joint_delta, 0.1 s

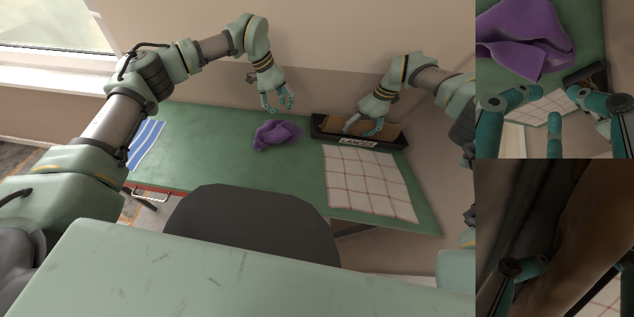R joints 95 32 -116 43 -97 93 -19, 640 -384 769, -1 0 -100, -100 3 1, 46, tips 0 -5 145, 36 24 147, -36 25 147. L joints 90 14 -82 70 -99 84 30, 587 -63 879, 0 -52 -85, 100 0 0, 33, tips 0 25 146, 21 -12 147, -21 -12 147. Torso joints 220. Base. Head 10 56. Camera 98 10 1243, 55 10 -83, 17 -99 0

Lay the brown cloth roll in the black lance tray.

R502500500501500502500485t500507496i499496500m500496500 L500502500503500500502501t500501500i501500500m499499500 B500500500
